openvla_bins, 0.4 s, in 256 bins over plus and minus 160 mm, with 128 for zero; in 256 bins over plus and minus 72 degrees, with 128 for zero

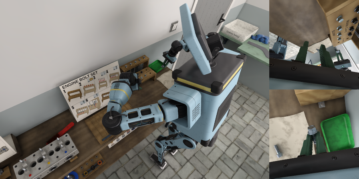R 260 -210 1373, -37 65 66, -62 -70 35, 11. L 39 -28 1140, 42 22 88, -6 -96 26, 30. Base. Camera 1002, 7 -65 -76

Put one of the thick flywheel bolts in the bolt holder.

116 112 63 98 105 142 0 177 64 143 145 124 160 71 128 128 128
